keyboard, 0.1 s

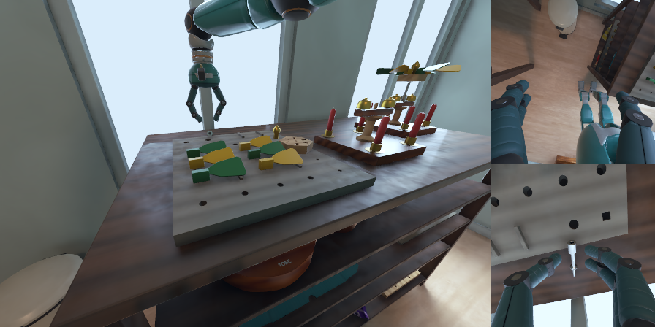R -122 87 544, 0 100 -1, -98 -1 -19, 35, tips 0 -26 146, 12 25 147, -12 26 147. L -413 -129 74, 0 100 0, 82 0 57, 126, tips 0 75 145, 12 -74 147, -12 -74 147. Base. Head -35 25. Camera 170, 0 42 91, 100 0 0

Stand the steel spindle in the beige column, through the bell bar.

R> f7
